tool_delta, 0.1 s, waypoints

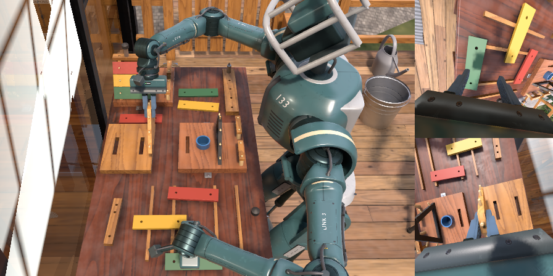R -169 919 986, 0 92 -39, -100 -1 -2, 12. L -25 1012 556, 0 92 40, 0 -40 92, 62. Base. Camera 1098, 1 72 69, 100 -2 0

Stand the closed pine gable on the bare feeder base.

R504446497500498500495 L500499500500500500500
